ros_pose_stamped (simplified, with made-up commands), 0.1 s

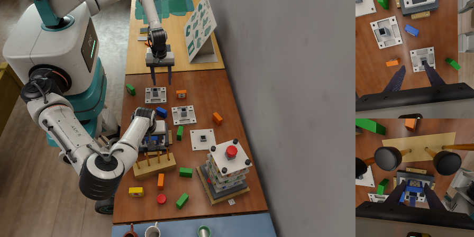R 317 -164 64, 0 25 -97, -100 1 0, 65. L 380 148 111, 0 0 -100, -100 5 0, 65. Base. Camera 391 -721 931, 5 61 -79, 100 -9 -1
right_pose: {position: {x: 0.3168, y: -0.1643, z: 0.0641}, orientation: {x: -0.697, y: 0.705, z: 0.091, w: 0.090}}
right_gripper: {position: 0.0651}
left_pose: {position: {x: 0.3798, y: 0.1477, z: 0.1110}, orientation: {x: 0.690, y: -0.724, z: 0.000, w: 0.000}}
left_gripper: {position: 0.0650}
base: {forward: 0.0000, left: 0.0000, turn_left: 0.000}

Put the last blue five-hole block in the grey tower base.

right_pose: {position: {x: 0.3208, y: -0.1653, z: 0.0881}, orientation: {x: -0.697, y: 0.705, z: 0.091, w: 0.091}}
left_pose: {position: {x: 0.3779, y: 0.1239, z: 0.1190}, orientation: {x: 0.658, y: -0.753, z: 0.004, w: 0.009}}
base: {forward: 0.0001, left: 0.0000, turn_left: 0.000}
